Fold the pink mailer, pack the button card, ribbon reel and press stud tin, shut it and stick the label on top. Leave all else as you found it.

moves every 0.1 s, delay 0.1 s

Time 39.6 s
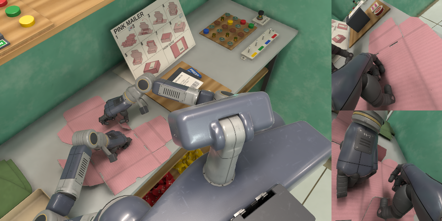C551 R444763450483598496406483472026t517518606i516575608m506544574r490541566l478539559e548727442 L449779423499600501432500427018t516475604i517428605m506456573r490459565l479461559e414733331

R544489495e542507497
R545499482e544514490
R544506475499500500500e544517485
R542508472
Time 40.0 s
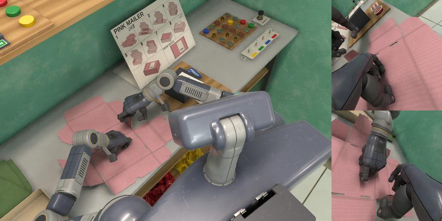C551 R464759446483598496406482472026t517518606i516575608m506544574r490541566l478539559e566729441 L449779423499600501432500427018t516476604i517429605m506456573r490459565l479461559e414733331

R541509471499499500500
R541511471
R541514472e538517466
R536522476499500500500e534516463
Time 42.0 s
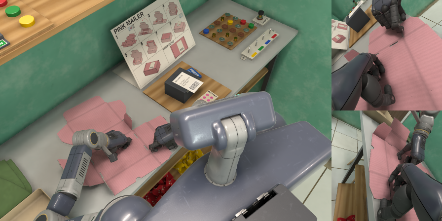C551 R491777426483598495406482471028t516517607i516575608m506544574r490541566l478539559e594746414 L449779424499600501432500427018t516476604i517429605m506456573r490459565l479461559e414733331

R493487495t501503498
R491485493t501504498
R487483491t501505497
R487484491
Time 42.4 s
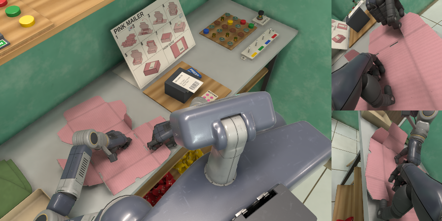C551 R489772425482598495406481471029t517515608i516575608m506544574r490541566l478539559e593745416 L449779423499600501432500427019t515477604i517429605m506456573r490459565l479461559e414733331

R497490498t500506497
R511498509t499501500
R515510512t499498501e512499491
R512521510
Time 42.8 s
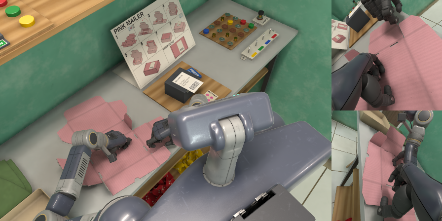C551 R490769425482598495406481471024t517521605i516575608m506544574r490541566l478539559e593744418 L449779423499600501432500427019t515477604i517429605m506456573r490459565l479461559e414733331

R505525505
R498523499
R489513493
R483501489
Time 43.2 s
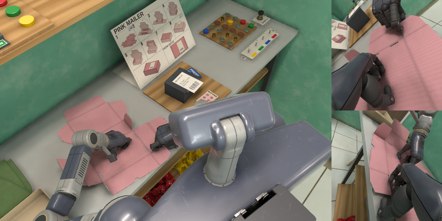C551 R492778426481598494406481471025t516519606i516575608m506544574r490541566l478539559e595747413 L449779423499600501432500427019t515477604i517429605m506456573r490459565l479461559e414733331

R480490486
R478478483499500501500
R474472480498500505500t501504499
R469476477497500509500
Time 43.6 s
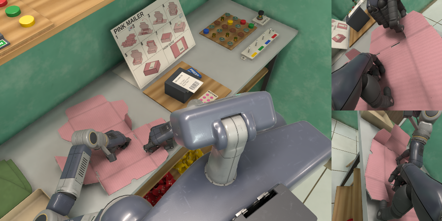C551 R485771422481598495406481471030t517514608i516575608m506544574r490541566l478539559e590747417 L448779424498600501432499427021t512479605i517429605m506456573r490459565l479461559e413732331

R465489475497500508500t500507498e481507503
R465502476t500505498
R473513480501500498500t500504499
R480521484503500493500
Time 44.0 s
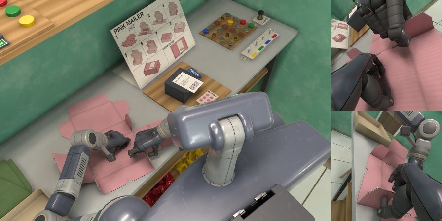C551 R471768411474596492408473471025t516520606i516575608m506544574r490541566l478539559e582749419 L448779423499600501432500427021t512478605i517428605m506456573r490459565l479461559e413732331

R488521490502500492500t500501500
R495511497501501495500
R505486506t500499501
R514463514 L504516497
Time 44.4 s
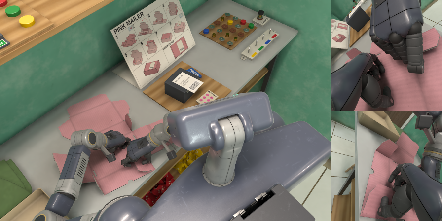C551 R467774408484599495406483471023t516521605i516575608m506544574r490541566l478539559e573749423 L448779423499600501432500427021t512478605i517428605m506456573r490459565l479461559e413732331

R522461525t500498501
R527471534
R526485543t500498500e521486506
R522498550e518489504
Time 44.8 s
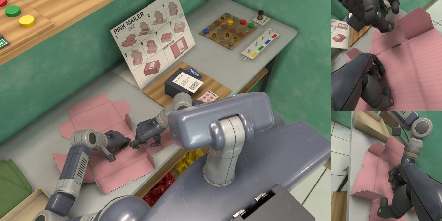C551 R477759420483598495406482471025t516519607i516575608m506544574r490541566l478539559e579743427 L448779423499600501432500427021t512478605i517429605m506456573r490459565l479461559e413732331

R518506553e512493502
R516510553500500501500e507494502
R516514551
R518519548
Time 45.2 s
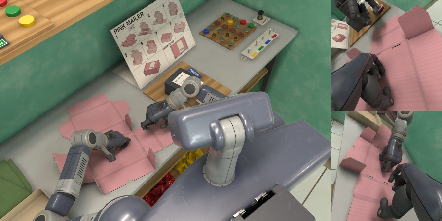C551 R484762443482598495406481471026t516518606i516575608m506544574r490541566l478539559e585739429 L448779423499600501432500427021t512478605i517429605m506456573r490459565l479461559e413732331

R520528539500500500500
R521535528
R514524515
hold
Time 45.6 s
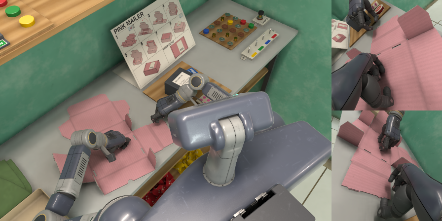C551 R493774458482598494406481471026t516518606i516575608m506544574r490541566l478539559e585741427 L448779423499600501432500427021t512479605i517429605m506456573r490459565l479461559e413732331

hold
hold
R500510488500507500500e508509485
R500517477500512500500e513518471
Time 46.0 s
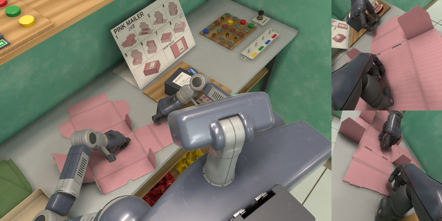C551 R493775458482598495406482472026t516518606i516575608m506544574r490541566l478539559e586741426 L448779423499600501432500427021t512479605i517429605m506456573r490459565l479461559e413732331

R497510480500509501500
R494505490
R493505496t503499501
R495504497
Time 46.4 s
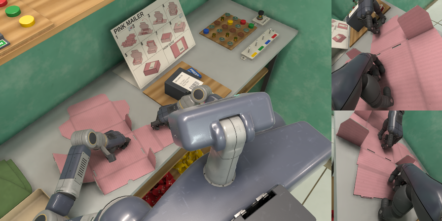C551 R492778451481598498403481483026t514518606i516575608m506544574r490541566l478539559e589746418 L448779423499600501432500427021t512479605i517429605m506456573r490459565l479461559e413732331

R495502497t503500500
R496499497t504500500
R496495497t504501500
R496491497
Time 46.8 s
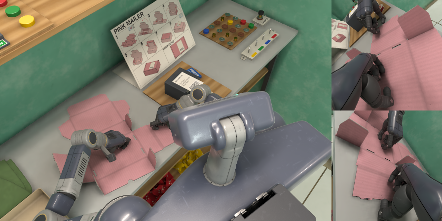C551 R492777451482598497403481483028t515517607i516575608m506544574r490541566l478539559e588746419 L448779424499600501432500427021t512479605i517429605m506456573r490459565l479461559e413732331

R494488495t504503499
R492485494
R490484493t505504498
R488484491t505505498
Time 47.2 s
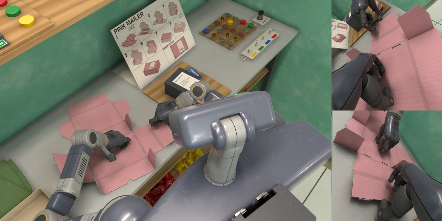C551 R491772451481598497403481483029t515516608i516575608m506544574r490541566l478539559e588745421 L448779424498600501432499427021t512479605i517429605m506456573r490459565l479461559e413732331

R484485489t505506498
R484488489t505505498e495494511
R499494497t505505498
R515503507
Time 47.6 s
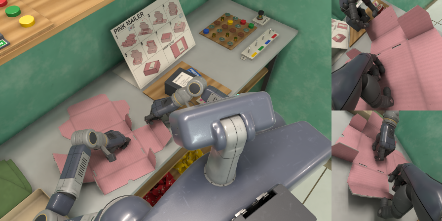C551 R487765448481598497403481482025t517520606i516575608m506544574r490541566l478539559e587742425 L448779424498600501432500427021t512479605i517429605m506456573r490459565l479461559e413732331

R519517512t500500501
R515530509t497498501
R507532504t496497501
R499525500
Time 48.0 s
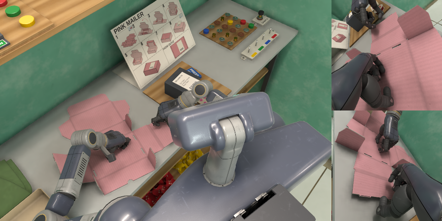C551 R494774452481598497403480483024t518520606i516575608m506544574r490541566l478539559e589745420 L448779423499600501432500427021t512479605i517429605m506456573r490459565l479461559e413733331

R490513494e496502499
R483502490t500499500
R483491491500500501500t502499501
R487480493499500503500
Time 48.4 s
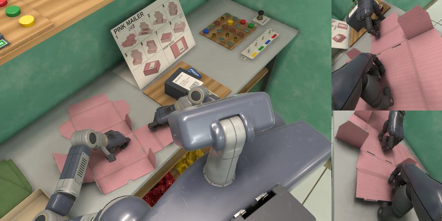C551 R489778449481598497403481483026t516519606i516575608m506544574r490541566l478539559e588746419 L448779423499600501432500427021t512479605i517429605m506456573r490459565l479461559e413732331

R490473495499500503500
R491473494499500504500t499500500
R489474493499500505500t499501500
R487476492499500505500
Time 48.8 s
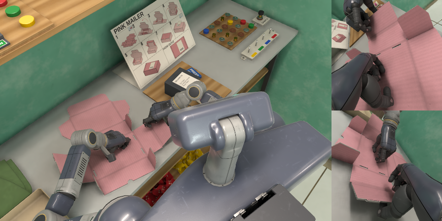C551 R484766446476597496405475483026t517518607i516575608m506544574r490541566l478539559e586745422 L448779423499600501432500427021t512479605i517429605m506456573r490459565l479461559e413732331

R487477493499500505500e497496507
R486478492499500506500t500501499e496496507
R483480491499500506500
R481484489499500506500
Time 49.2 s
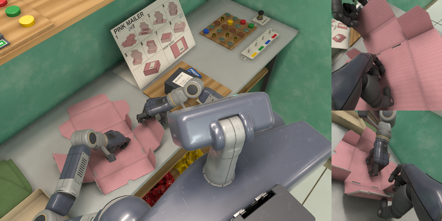C551 R477756443468594494407467483026t516518607i516575608m506544574r490541566l478539559e584744425 L448779423499600501432500427021t512479605i517429605m506456573r490459565l479461559e413732331

R480486489499500506500
R478487487499500505500r500499501
R468489482499500504500t500501499
R462490478e475493515 L504516497500501499500
